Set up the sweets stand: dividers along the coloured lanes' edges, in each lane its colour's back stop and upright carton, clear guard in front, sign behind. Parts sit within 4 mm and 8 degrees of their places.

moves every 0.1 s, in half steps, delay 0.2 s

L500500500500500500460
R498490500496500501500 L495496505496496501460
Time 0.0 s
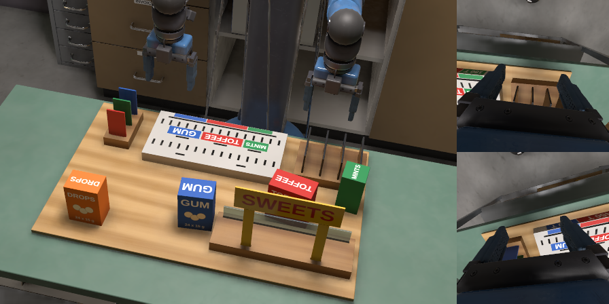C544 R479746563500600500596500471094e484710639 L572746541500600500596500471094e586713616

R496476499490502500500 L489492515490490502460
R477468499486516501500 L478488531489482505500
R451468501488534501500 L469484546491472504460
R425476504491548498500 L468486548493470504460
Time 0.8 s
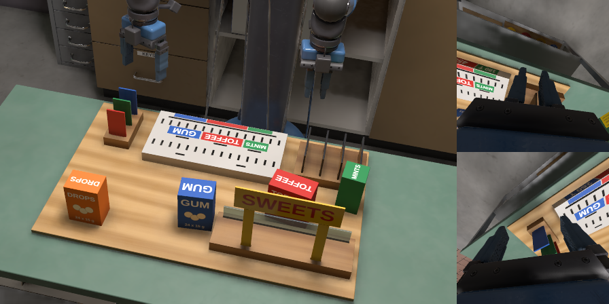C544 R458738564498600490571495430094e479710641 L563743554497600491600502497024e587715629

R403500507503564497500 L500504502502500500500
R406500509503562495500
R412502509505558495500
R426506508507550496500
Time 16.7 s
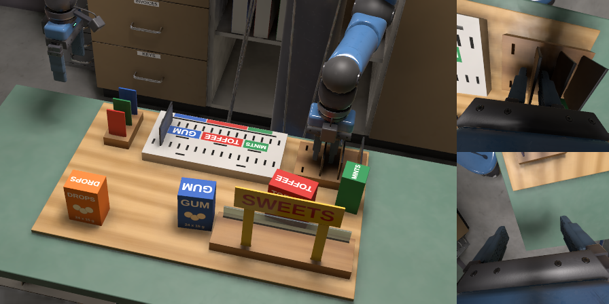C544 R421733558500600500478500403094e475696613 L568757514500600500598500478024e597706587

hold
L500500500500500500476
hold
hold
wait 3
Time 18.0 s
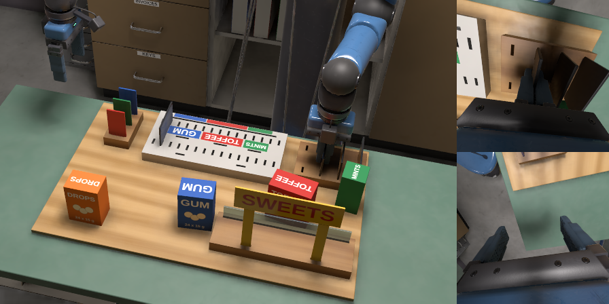C544 R421733558500600500478500403094e475696613 L567757514500600500598500478007e597706587

L498442501
L493428503
L474434505496500502500
L451450509495500502500
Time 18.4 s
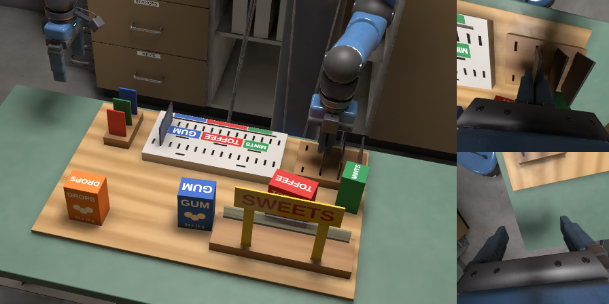C544 R422733557500600500478500403094e475696613 L567746514500600500598500478007e597706586

L424476517
L402496521502500499500
L391508521504500498500
L389514522504500500500
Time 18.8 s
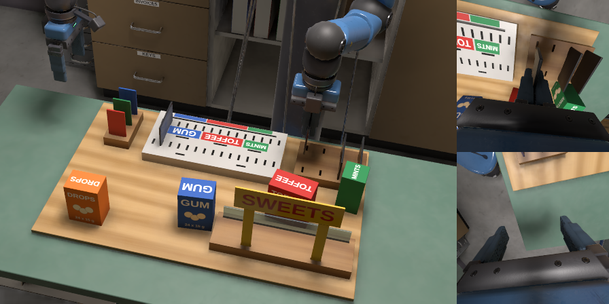C544 R422733558500600500478500403094e475696613 L551739517500600498598500478007e593705582

L390514524
L390514524
L390514524
L392514523
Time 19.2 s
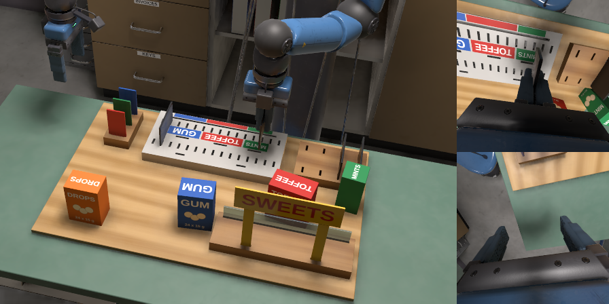C544 R421733557500600500478500403094e475696613 L527742522500600500598500478007e583703576

L396514523500498500500
L405516519
L427516514501500502500
L451518509
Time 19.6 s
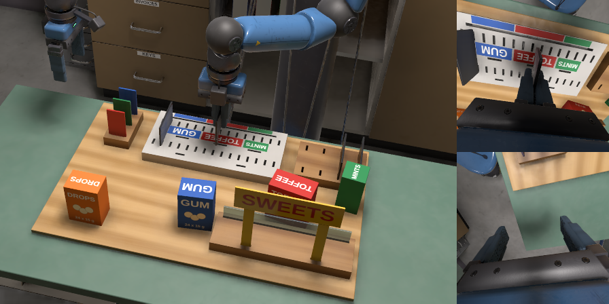C544 R421733558500600500478500403094e475696613 L504745527501600500598499479007e569699571

L478518506
L496516502
hold
L502502499
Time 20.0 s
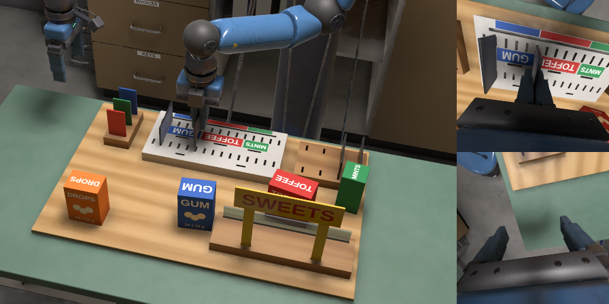C544 R421733558500600500478500403094e475696613 L498749529500600500598500479007e566697570

hold
hold
L500502500
L500506500
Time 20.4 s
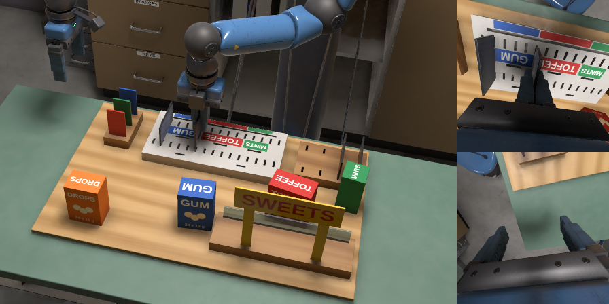C544 R421733558500600500478500403094e475696613 L498750528500600500598500479007e566697570

L501508502
L501508502
L500510500
L500510500
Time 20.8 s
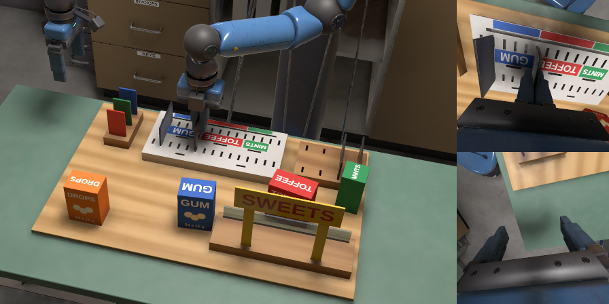C544 R421733558500600500478500403094e475696613 L498751529500600500598500479007e566697570

L500510500
L500510500
L500510500
L500510500
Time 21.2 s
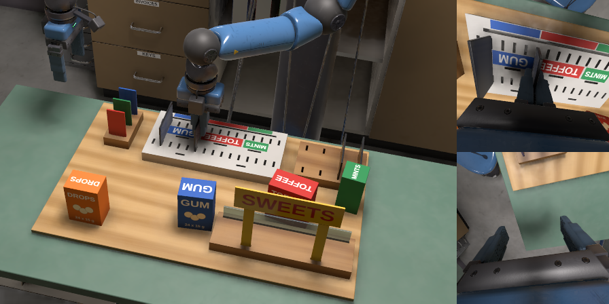C544 R421733557500600500478500403094e475696613 L498754528500600500598500479007e566697570

L501510502
L500510500
L500508500
hold
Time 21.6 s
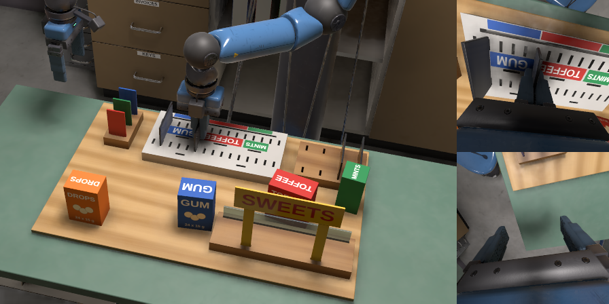C544 R421733558500600500478500403094e475696613 L498756529500600500598500479007e566697570

hold
L500498500500502500513
hold
L501500502500500500500
hold
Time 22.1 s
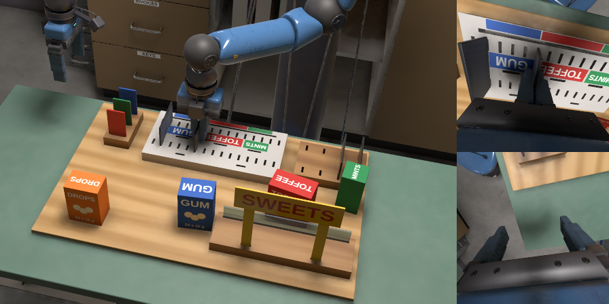C544 R421733558500600500478500403094e475696613 L498757528500600500597500478007e566697570

hold
hold
hold
hold
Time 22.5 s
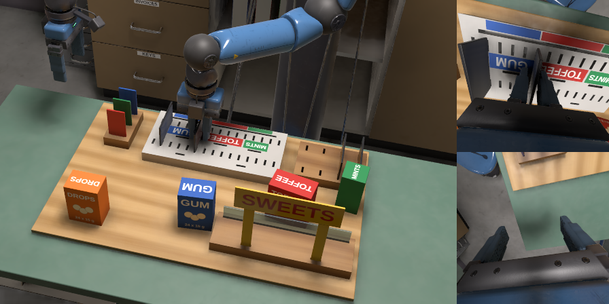C544 R421733558500600500478500403094e475696613 L498757529500600500598500478020e566697570

hold
L500484500
L500466500
L500446500
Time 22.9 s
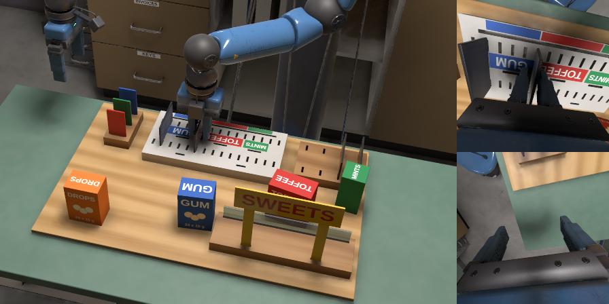C544 R421733558500600500478500403094e475696613 L498756529500600500598500478020e566697570

L502434499
L518438496
L538452491500500500504
L568472486
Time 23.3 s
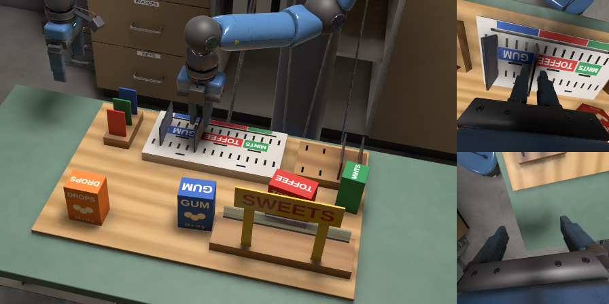C544 R421733558500600500478500403094e475696613 L499743528500600500598500478020e566698570

L593484482
L606492478
L608496477
L608498477498500501500
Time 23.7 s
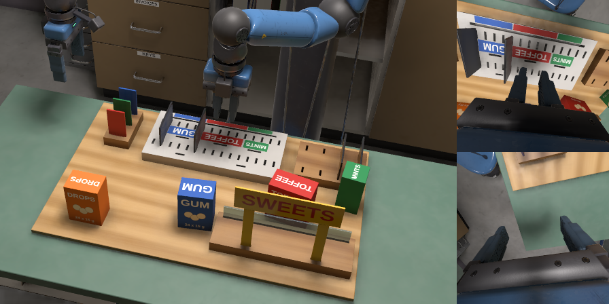C544 R421733557500600500478500403094e475696613 L518738524499600500598501478024e577702573

L608498477495500502500
L608498477
L607498475496500500500
L609498474
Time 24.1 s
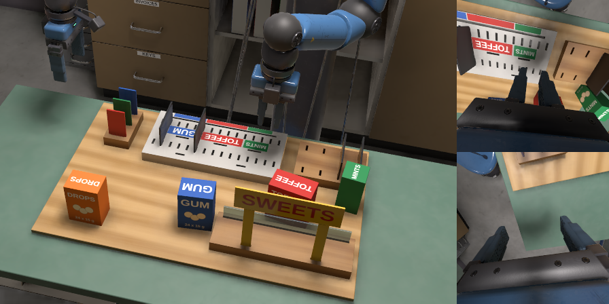C544 R421733558500600500478500403094e475696613 L541737519497600498597502478024e590705579

L608500477497498497500
L602502477
L592504480
L572508485501500497500
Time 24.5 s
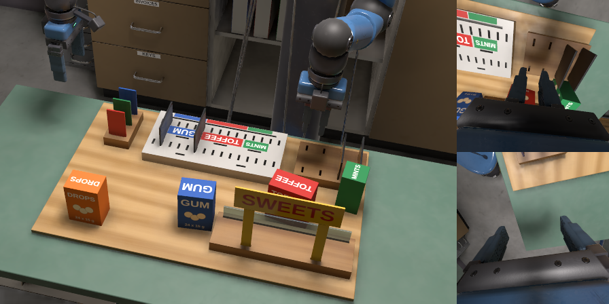C544 R422733558500600500478500403094e475696613 L565737514498600495598501479024e596706585

L552512489503500497500
L530514493505500496500
L512512497505500496500
L504506498
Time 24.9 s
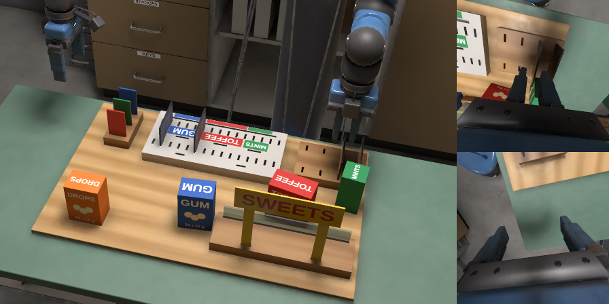C544 R422733558500600500478500403094e475696613 L577739511499600498598500479024e597706586

L500502500500500500500
L501500502
hold
hold
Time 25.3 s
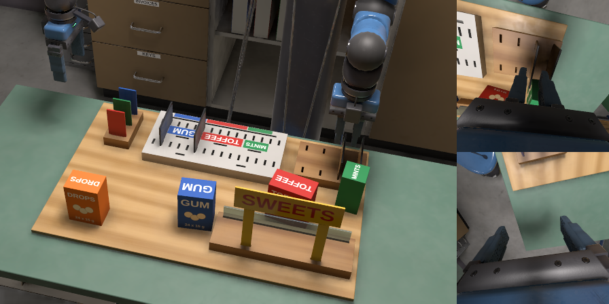C544 R421733557500600500478500403094e475696613 L577740511500600499598500478024e597706586

hold
L500516500502500499500
L500532500
L500542500
L500548500
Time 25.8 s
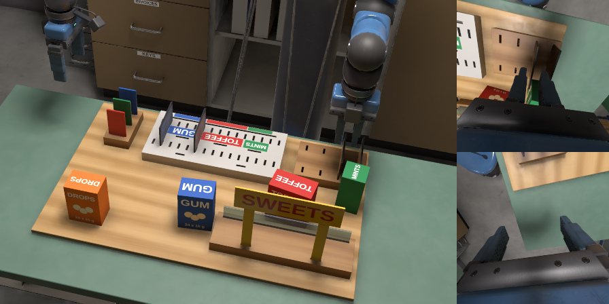C544 R421733558500600500478500403094e475696613 L577743511500600500598500478024e598706586

L500548500
L501544502500502500500
L500532500
L500520500500500500500
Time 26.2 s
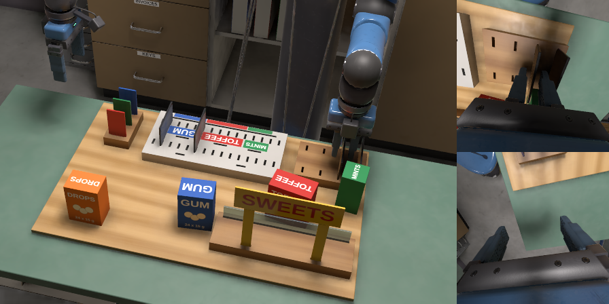C544 R422733558500600500478500403094e475696613 L577753511500600500598500478024e598706588

L500508500
hold
hold
L500500500500500500476
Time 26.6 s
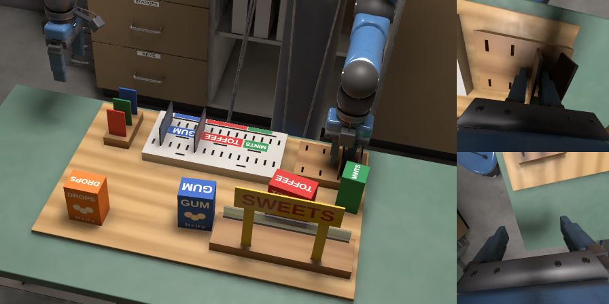C544 R421733557500600500478500403094e475696613 L577757511500600500598500478024e598706588

hold
hold
hold
hold
hold
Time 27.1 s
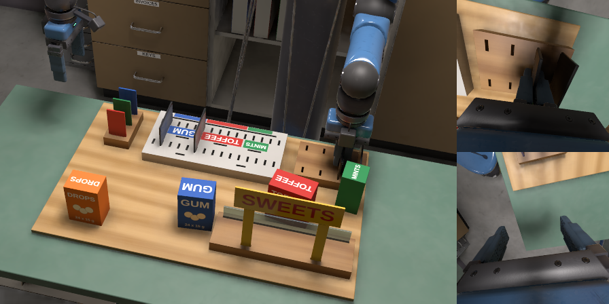C544 R421733558500600500478500403094e475696613 L577757511500600500598500478008e598706588

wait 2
L500484500
L500466500
L498444501
L495430503
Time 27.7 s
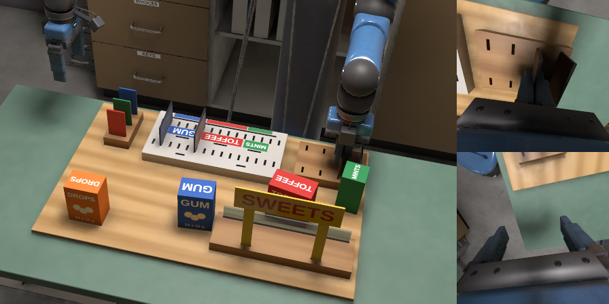C544 R421733557500600500478500403094e475696613 L577754511500600500598500478007e598706588

L478436506498500501500
L456452509496500502500
L428474515
L405496519
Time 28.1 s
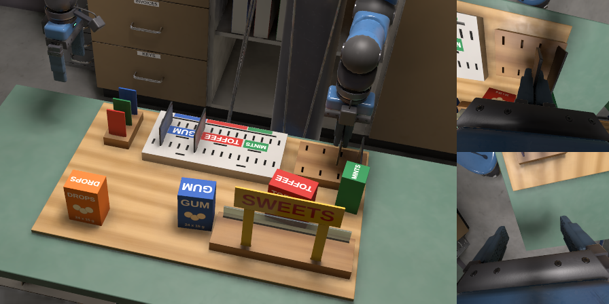C544 R422733558500600500478500403094e475696613 L572740512500600498598500478007e597706586

L395510522503500501500
L394516522504500500500
L394518522
L394518522
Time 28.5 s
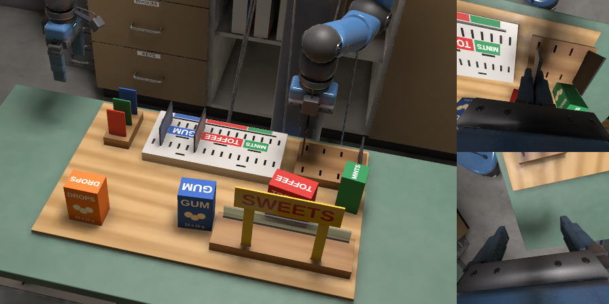C544 R421733558500600500478500403094e475696613 L550741517501600499598499478007e592705581

L400518522
L410518519
L432520516
L456520509
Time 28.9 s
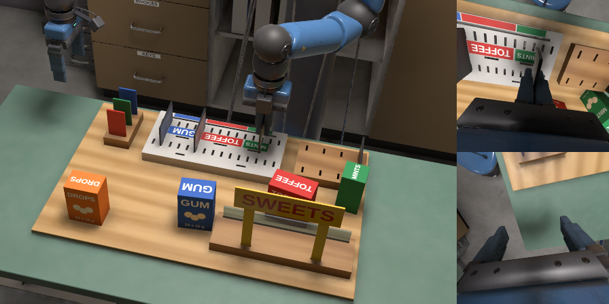C544 R421733557500600500478500403094e475696613 L528745522501600500598499478007e584704576

L478518506
L495516502
L502510499
hold
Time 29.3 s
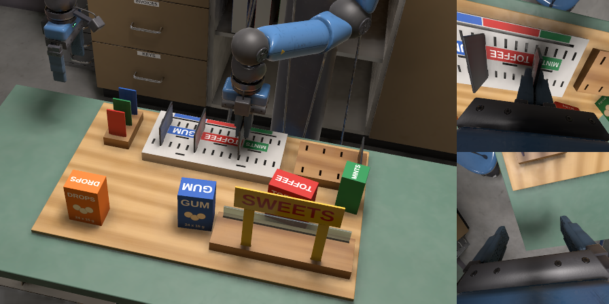C544 R421733557500600500478500403094e475696613 L522749523500600500598500478007e581703575

hold
hold
L499502503
L499506503500498500500
L501510502
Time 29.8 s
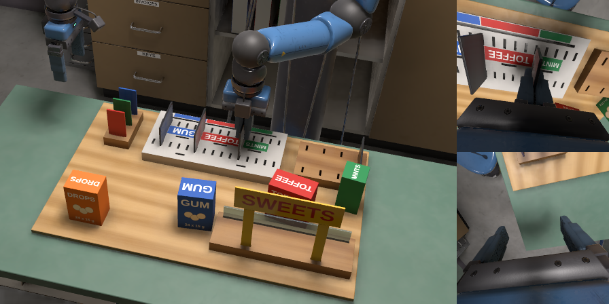C544 R421733558500600500478500403094e475696613 L522750523500600500598500478007e582703575

L500510500
L500510500
L500510500
L501510502
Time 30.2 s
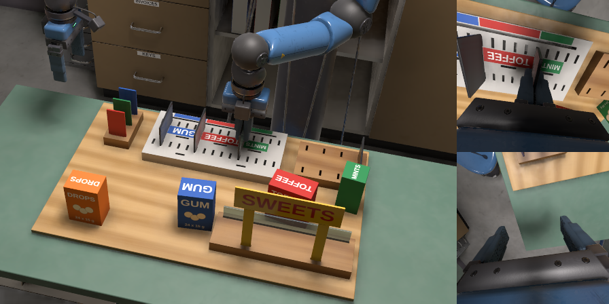C544 R422733558500600500478500403094e475696613 L522752523500600500598500479007e582703576

L500510500
L500510500
L500510500
L500510500
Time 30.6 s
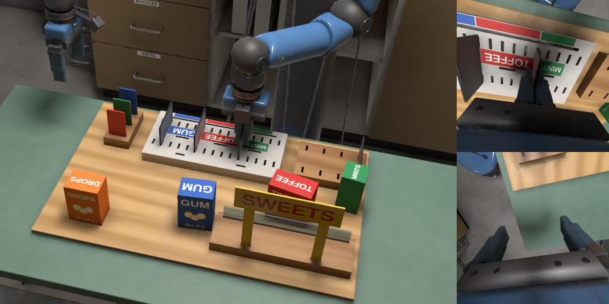C544 R421733557500600500478500403094e475696613 L522754523500600500598500479007e582703576

L500510500
L500506500
hold
hold
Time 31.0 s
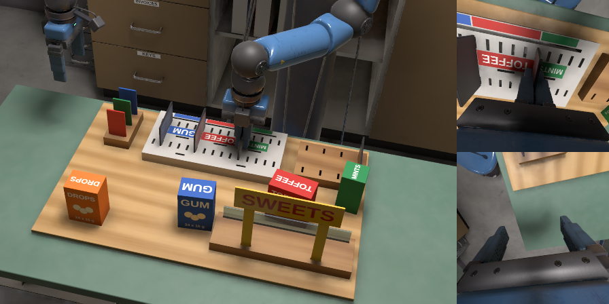C544 R421733558500600500478500403094e475696613 L522757523500600500598500479007e582703576

L500500500500500500513
hold
hold
hold
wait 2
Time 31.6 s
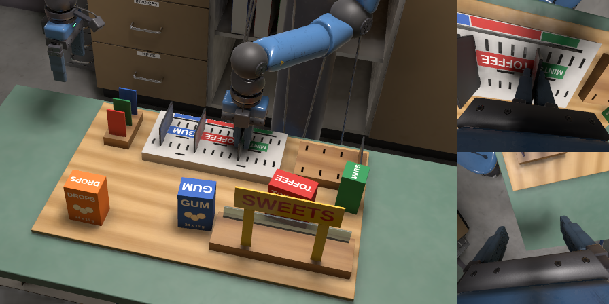C544 R421733558500600500478500403094e475696613 L522757523500600500598500479020e582703576

hold
hold
hold
hold
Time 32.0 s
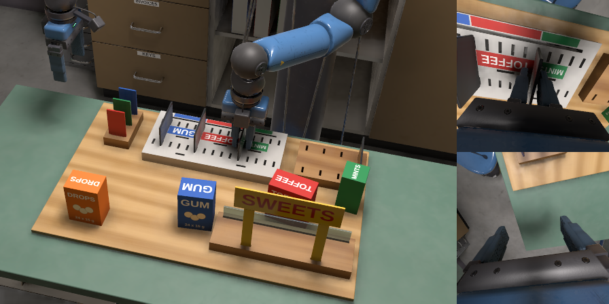C544 R421733558500600500478500403094e475696613 L522757523500600500598500479020e582703576

L500482500
L500462500
L500442500
L504430500500500500504
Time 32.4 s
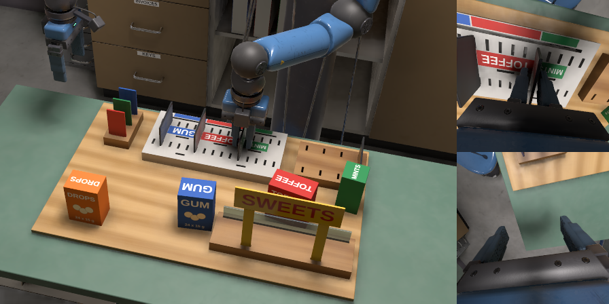C544 R421733557500600500478500403094e475696613 L522754523500600500598500479020e582703576

L528438494
L556456488
L587474482498500501500
L608486477496500502500
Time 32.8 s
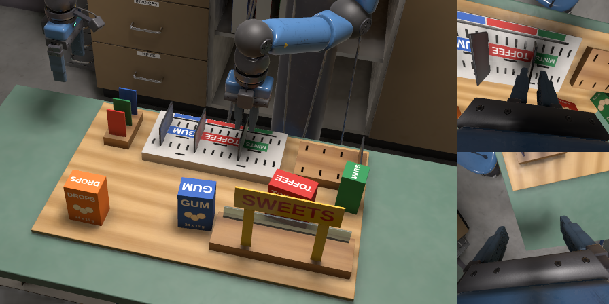C544 R421733558500600500478500403094e475696613 L526741522500600500598500479024e583703576

L616494475496500502500
L618496474496500502500
L618496474496500500500
L616498475
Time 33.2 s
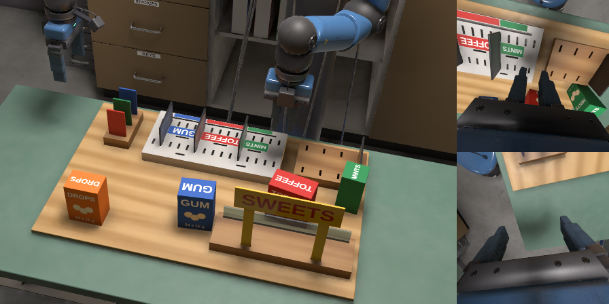C544 R422733557500600500478500403094e475696613 L549738517498600497598502479024e594706582

L614500474498500496500
L608504477
L588506482501500497500
L564510486503500497500
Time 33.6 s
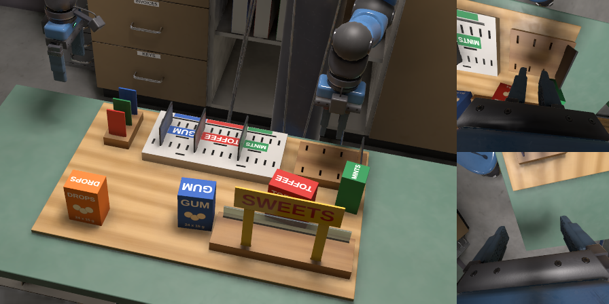C544 R421733558500600500478500403094e475696613 L575737512498600496598501478024e598706586

L536514492505500496500
L516514497
L504508500502500499500
L501502502502500499500
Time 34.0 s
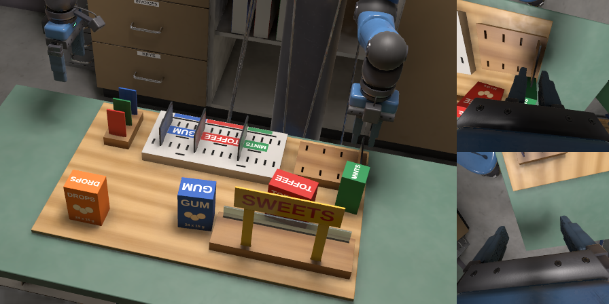C544 R422733557500600500478500403094e475696613 L587740509499600498598500478024e598706586

hold
hold
hold
L500516500
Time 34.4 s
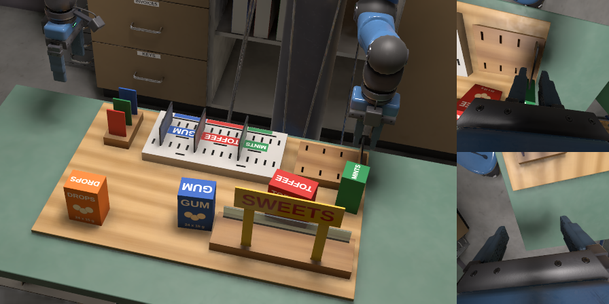C544 R421733558500600500478500403094e475696613 L587740509500600499598500478024e598706585

L500532500502500499500
L500542500
L500546500
L500548500
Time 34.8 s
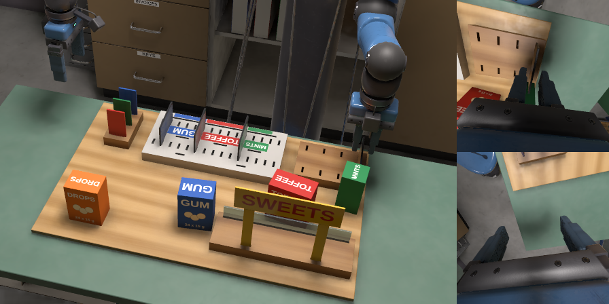C544 R421733558500600500478500403094e475696613 L587746509500600500598500478024e598706586

L500544500
L500532500
L500520500
hold
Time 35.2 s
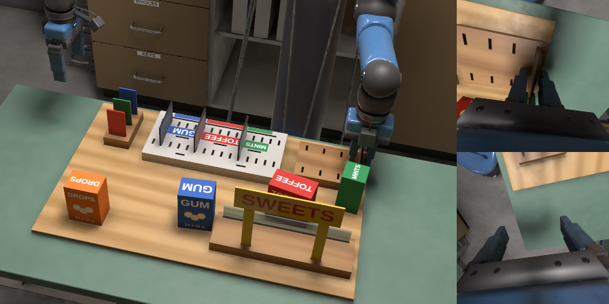C544 R422733558500600500478500403094e475696613 L587756509500600500598500478024e598706588

L500502500
L500500500500500500476
hold
hold
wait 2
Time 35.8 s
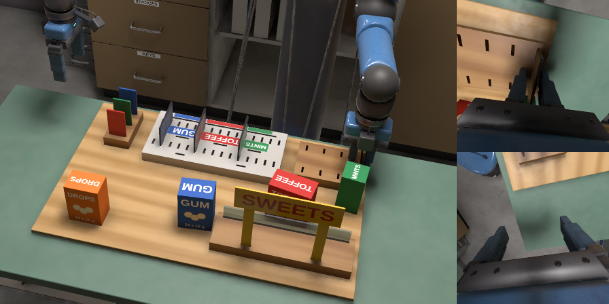C544 R421733558500600500478500403094e475696613 L587757509500600500598500478024e598706588

hold
hold
hold
hold
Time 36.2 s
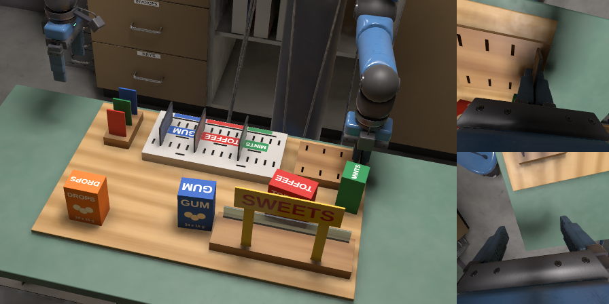C544 R421733558500600500478500403094e475696613 L587757509500600500598500478007e598706588

hold
L500482500
L500464500
L498442501
L493428503
L472436506498500501500
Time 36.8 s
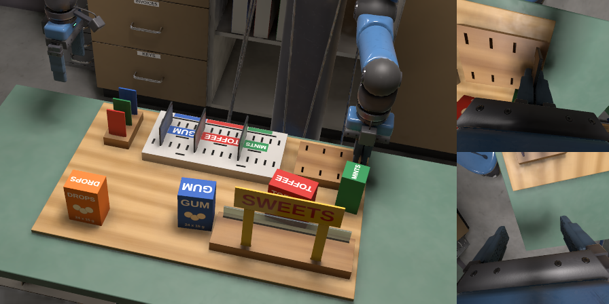C544 R422733557500600500478500403094e475696613 L587750509500600500598500478007e598706587

L448458511496500502500
L420488517500500500500
L400512522504500498500
L392522523
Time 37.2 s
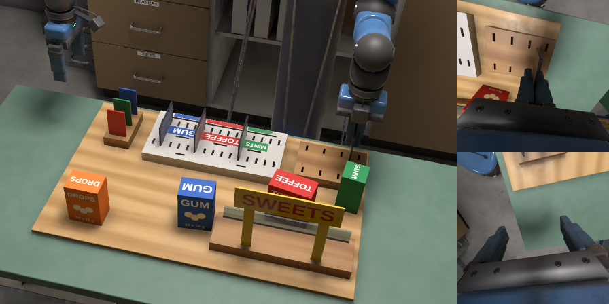C544 R422733558500600500478500403094e475696613 L576740512500600499598499478007e597706585

L389526522
L394528522502500504500
L402526521
L421520519
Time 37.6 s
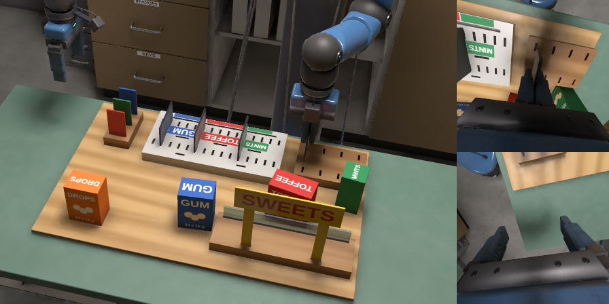C544 R421733557500600500478500403094e475696613 L552746517501600500598499478007e593705582

L442514513
L462510509
L478504504
L492502502
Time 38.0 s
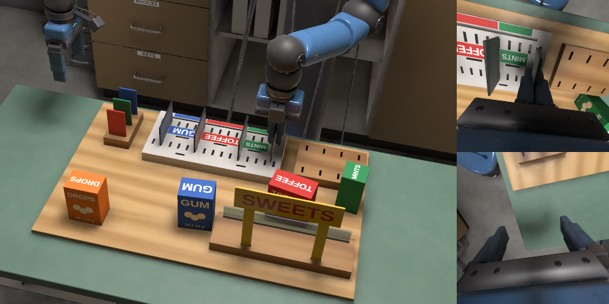C544 R421733558500600500478500403094e475696613 L538749520500600500598500478007e589705579

hold
hold
hold
L500504500
L500510500
